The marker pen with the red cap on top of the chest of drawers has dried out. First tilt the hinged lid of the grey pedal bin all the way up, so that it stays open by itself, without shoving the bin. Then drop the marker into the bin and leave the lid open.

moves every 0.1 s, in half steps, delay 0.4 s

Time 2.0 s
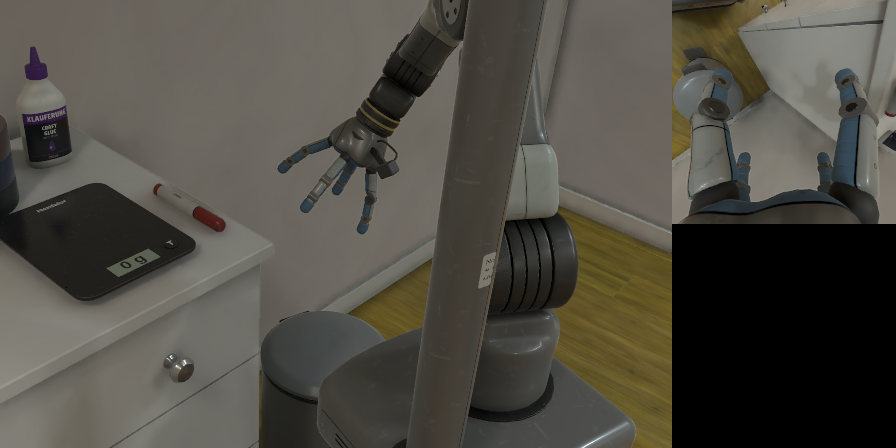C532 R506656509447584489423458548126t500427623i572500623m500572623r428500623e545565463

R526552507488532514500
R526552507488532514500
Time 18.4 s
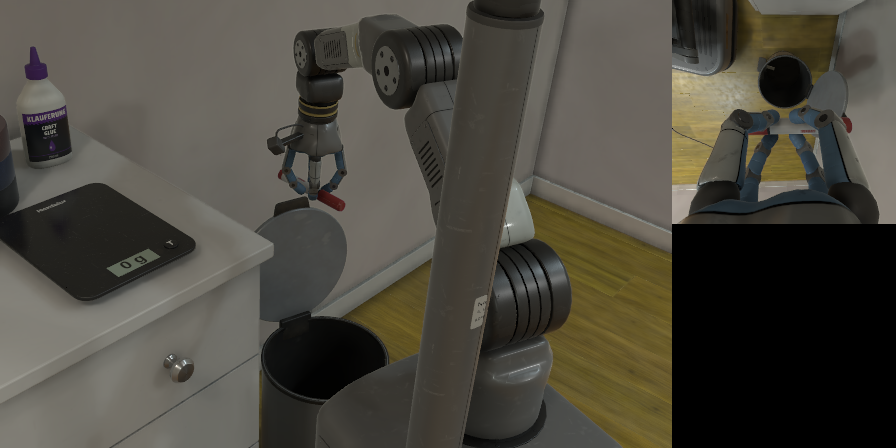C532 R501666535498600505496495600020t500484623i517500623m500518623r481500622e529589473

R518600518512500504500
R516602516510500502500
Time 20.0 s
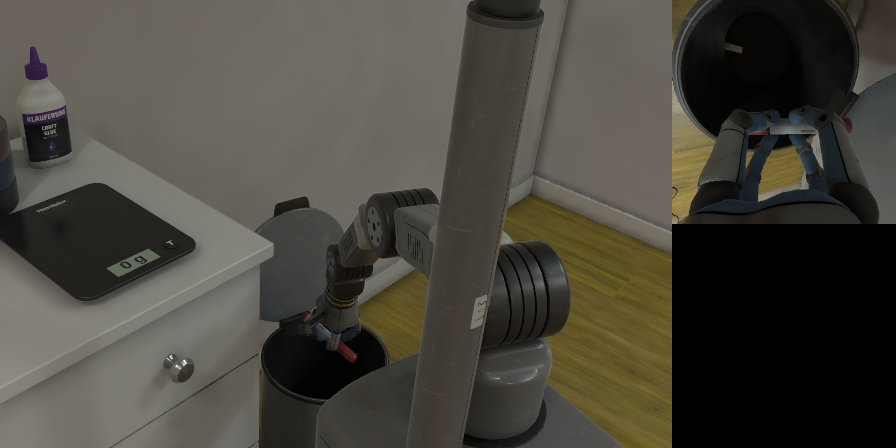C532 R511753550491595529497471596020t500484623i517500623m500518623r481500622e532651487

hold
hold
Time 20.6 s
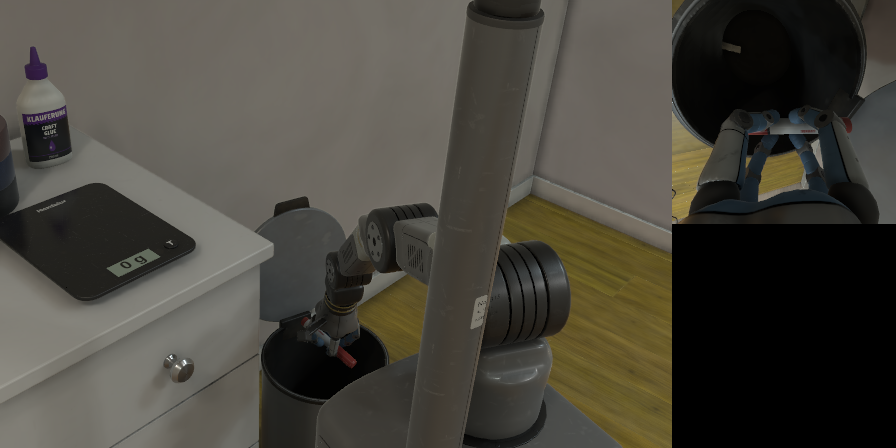C532 R511756550491595529497470595020t500484623i517500623m500518623r481500622e532655485

Ri485499492m501483491r514499493
Ri485499493m501483491r514499493
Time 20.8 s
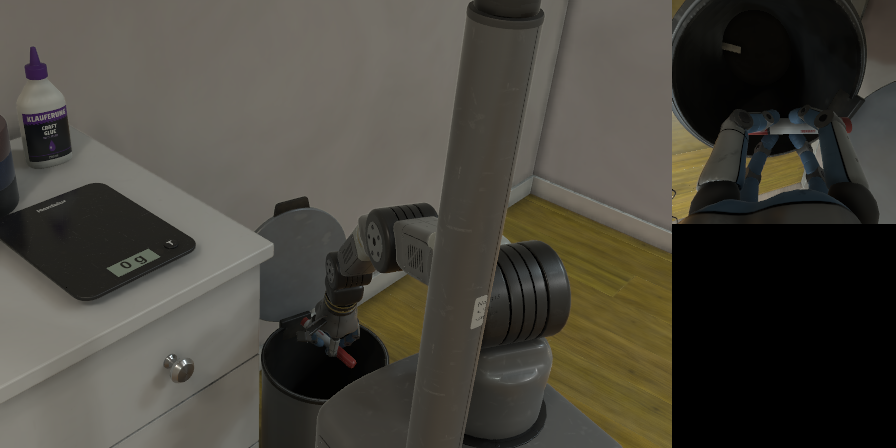C532 R511756550491595529497470595020t500484623i517500623m500518623r481500623e532655485

Rt500506497i492499497m501491496r507499497
R502494498t500501500i499500500m500499500r500500501
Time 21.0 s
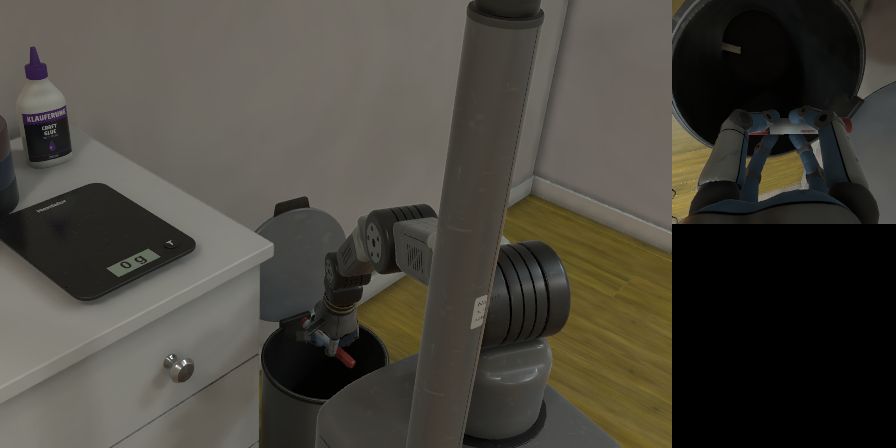C532 R511756550491595529497470595020t500484623i517500623m500518623r481500622e532655485

R502486498t500498500i502500500m500502500r498500500
R500478500t500496500i504500500m500504500r496500500
R500466500496500500500t500489499i510500499m500510499r490500499
R502452498494500500500t500476499i525500499m500524499r474500499
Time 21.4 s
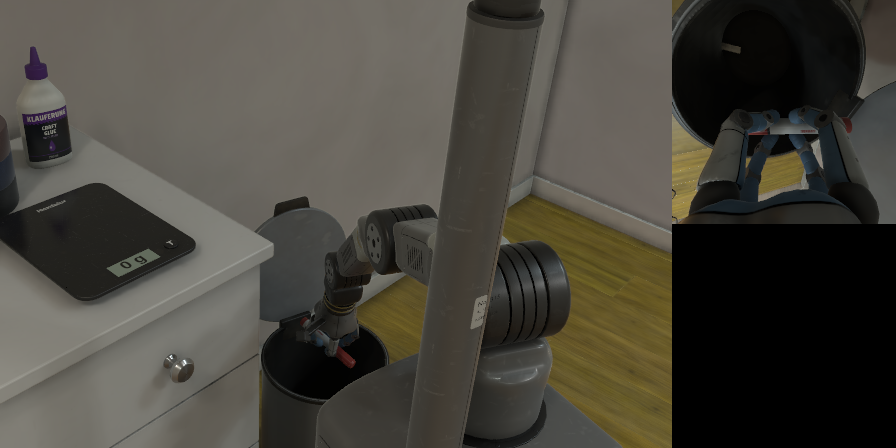C532 R511756550491595529497470595020t500484623i517500623m500518623r481500622e532655485

R504438494492500498500t500467499i534500499m500533499r466500499
R506424490490500496500t500462500i539500500m500538500r461500500
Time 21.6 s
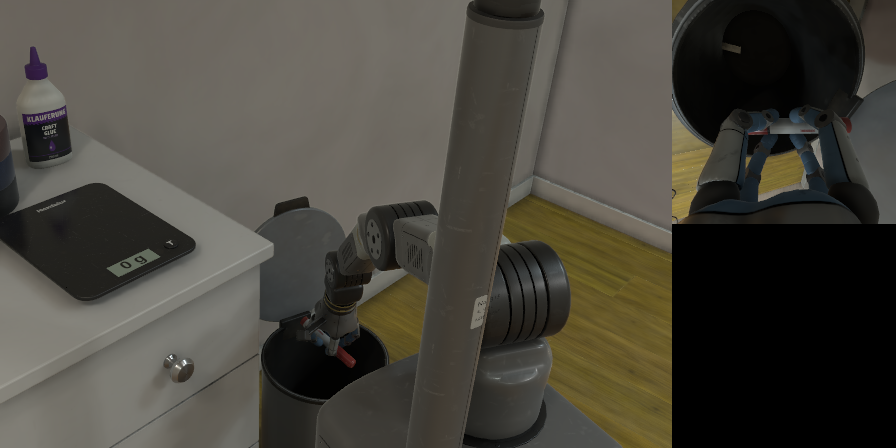C532 R511755550491595529497470595023t500483623i518500623m500519624r480500623e532653486

R508418486488500496500t500466500i533500501m500532500r470500501
R510418484488500498500m500521500r481500500
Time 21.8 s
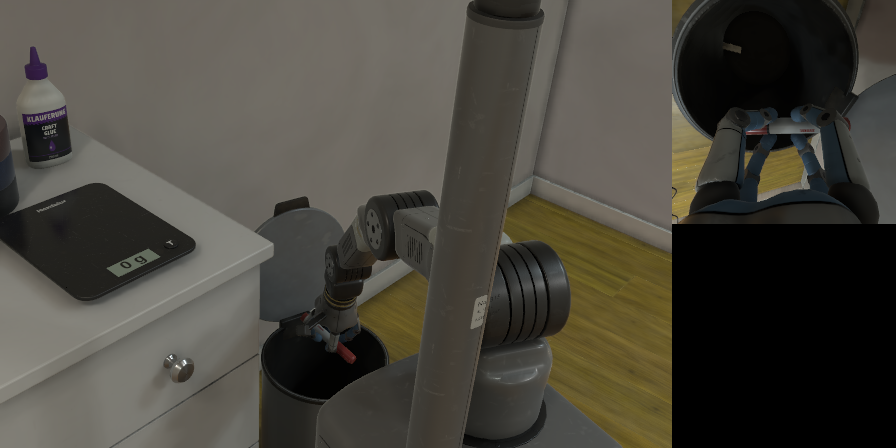C532 R511752550491595528497471596029t500479623i521500623m500522623r477500623e531649487

R510426482490500498500i512500499m500512499r489500499
R510440482492500498500i505500499
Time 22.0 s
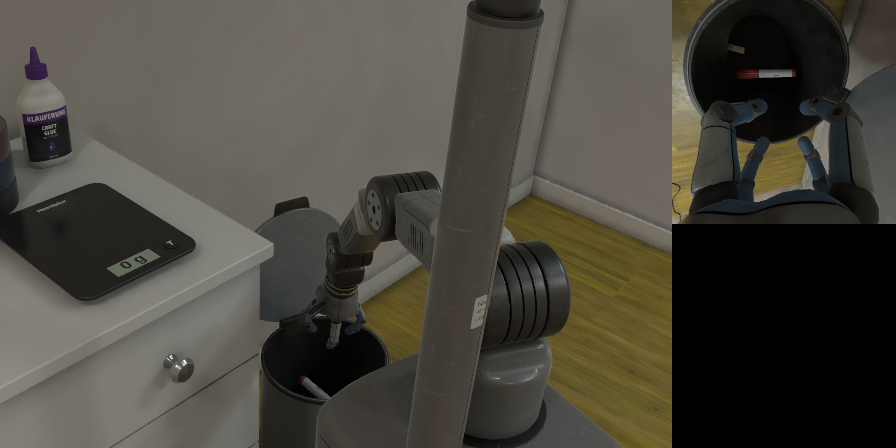C532 R511745549491596526497474597063t500461623i537500623m500538623r460500623e531642489

R508454486494500498500
R506468490496500498500m500501500
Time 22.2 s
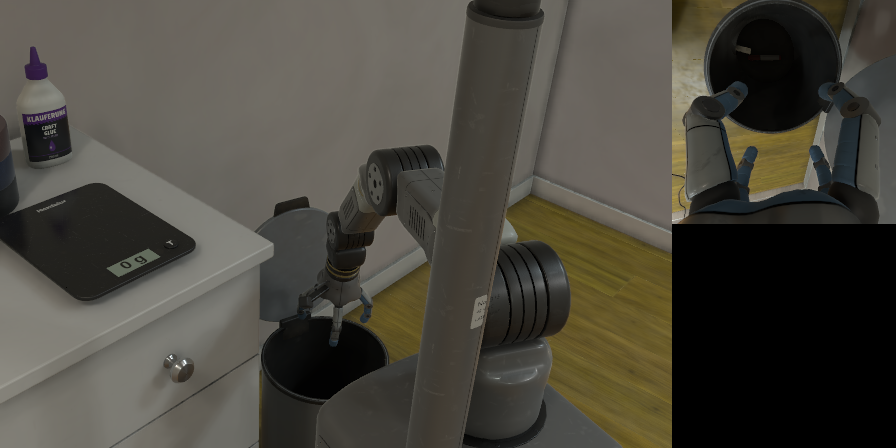C532 R512736548493597522497478597109t500438624i560500624m500560624r438500624e531632489

R506482494
R504492498
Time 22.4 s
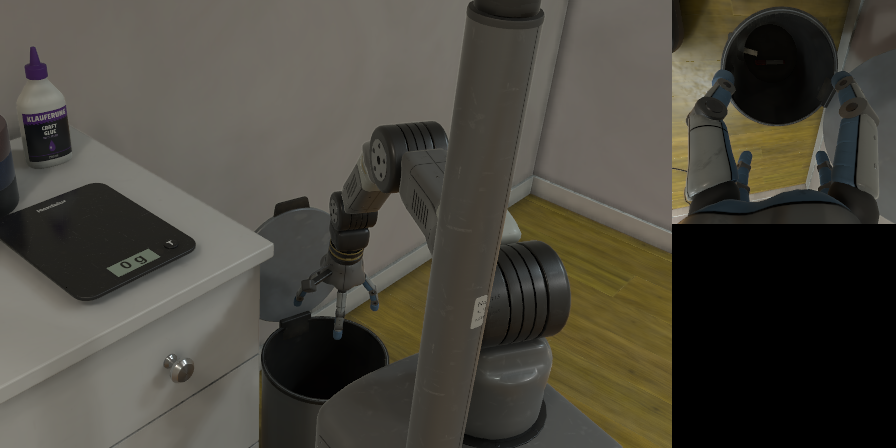C532 R513728546494598518497482598126t500428623i570500624m500570623r430500623e531624489

hold
hold
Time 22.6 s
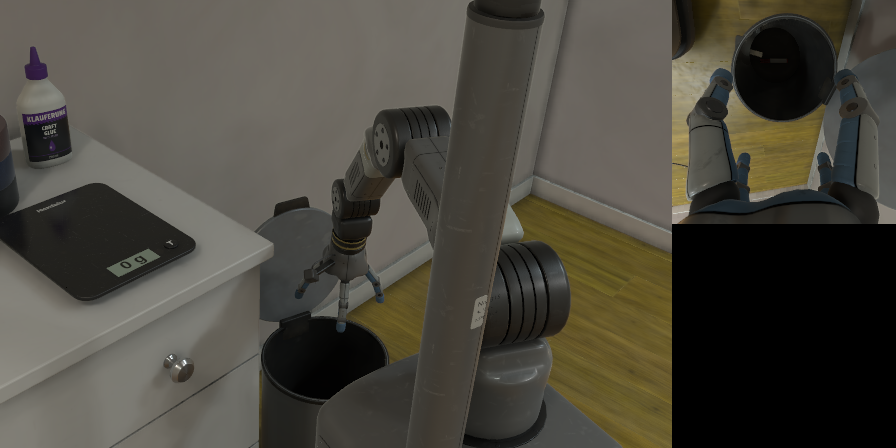C532 R514723544495599516496484599126t500427623i572500623m500572623r427500623e532619489

hold
R500498498
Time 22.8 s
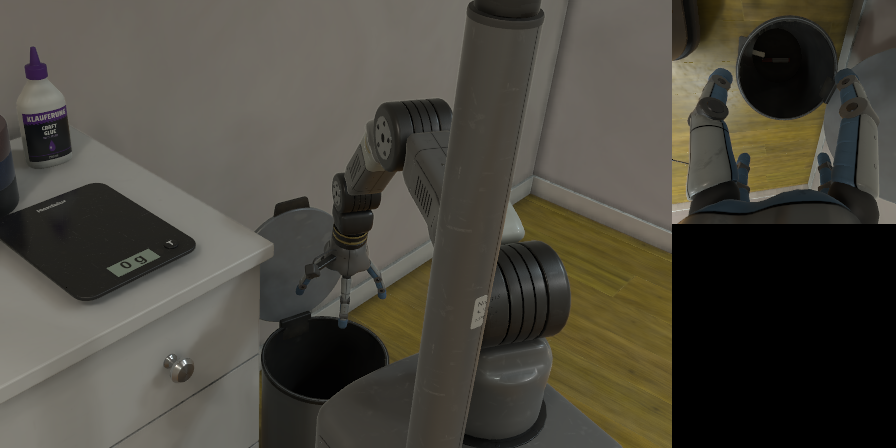C532 R515721543495599515496485599126t500427623i573500623m500573623r427500623e532617488

hold
R500496500
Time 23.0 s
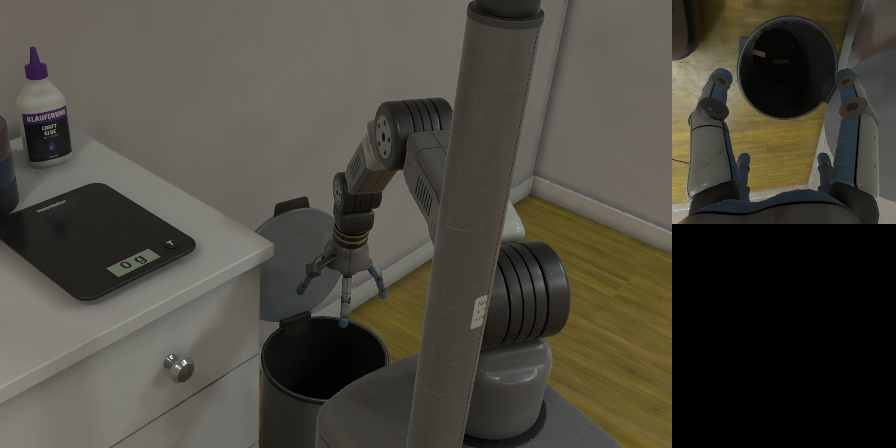C532 R515721543495599515496485599126t500427623i573500623m500573623r427500623e532617488

hold
hold
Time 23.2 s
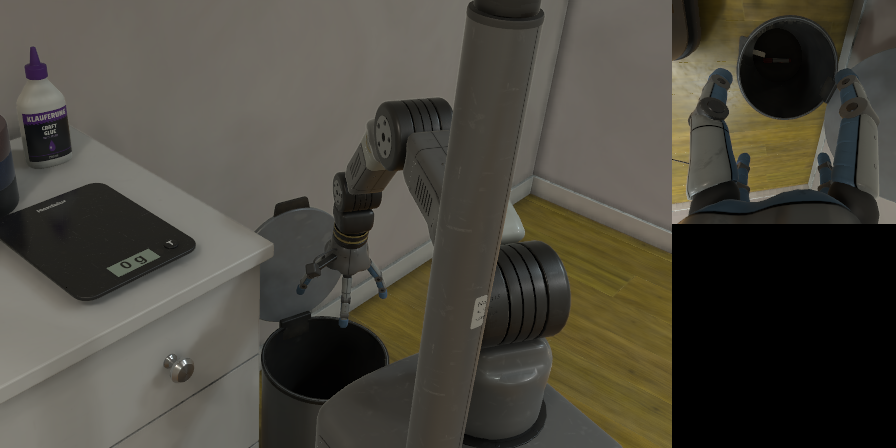C532 R515721543495599515496485599126t500427623i573500623m500573623r427500623e532617488

hold
hold
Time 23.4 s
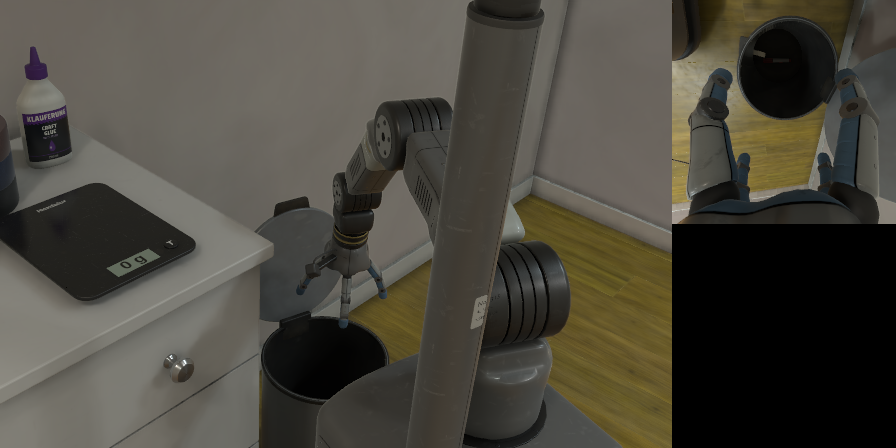C532 R515721543495599515496485599126t500427623i573500623m500573623r427500623e532617488

hold
hold
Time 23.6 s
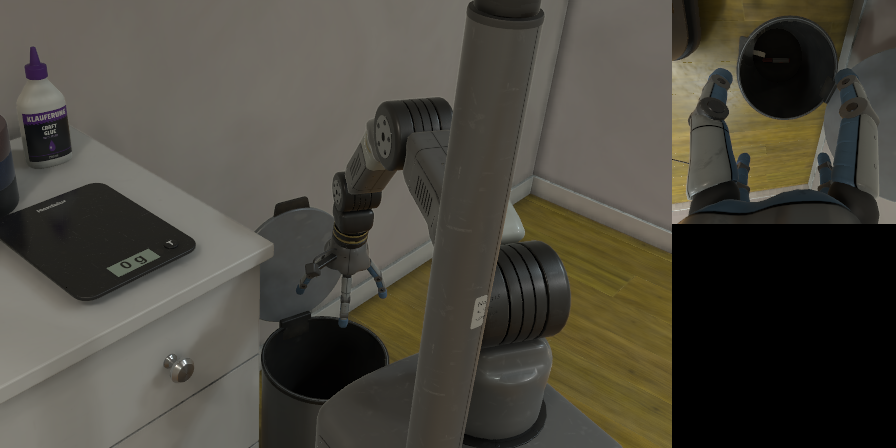C532 R515721543495599515496485599126t500427623i573500623m500573623r427500623e532617488

hold
hold
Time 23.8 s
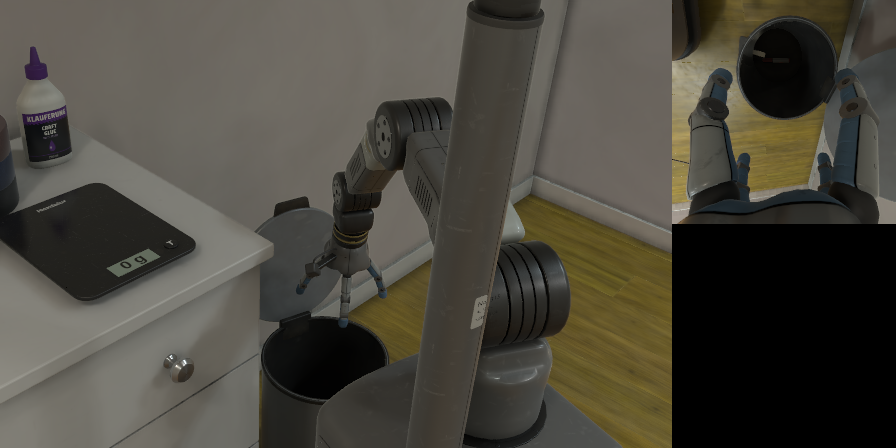C532 R515721543495599515496485599126t500427623i573500623m500573623r427500623e532617488

hold
hold
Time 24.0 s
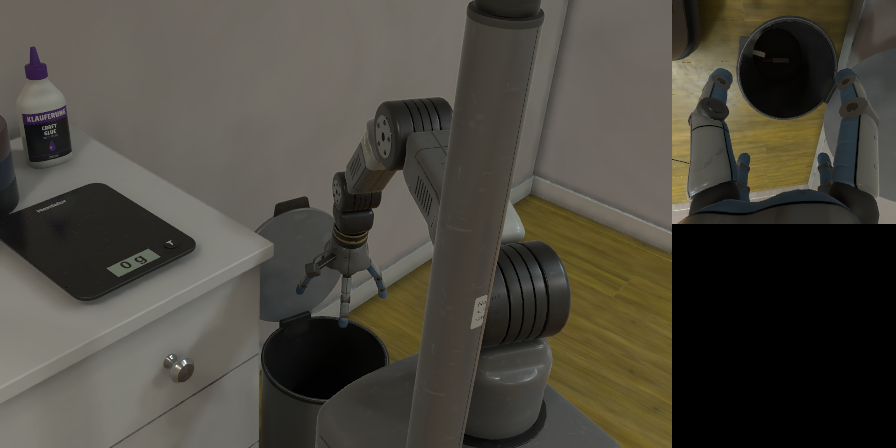C532 R515721543495599515496485599126t500427623i573500623m500573623r427500623e532617488

hold
hold
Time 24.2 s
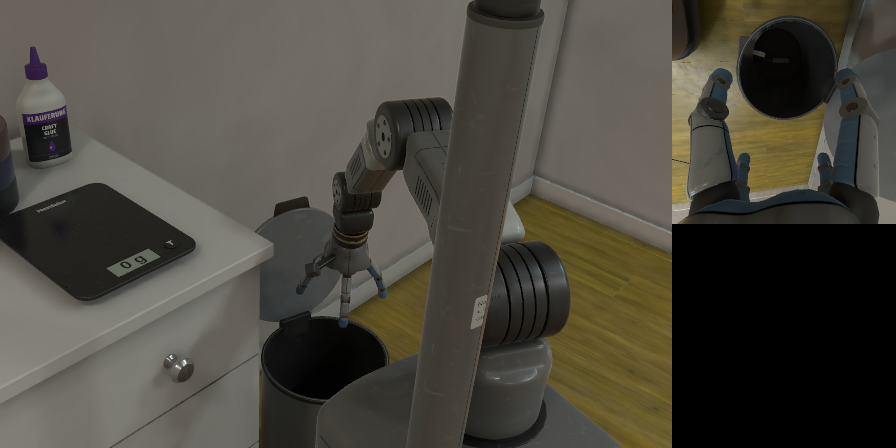C532 R515721543495599515496485599126t500427623i573500623m500573623r427500623e532617488

hold
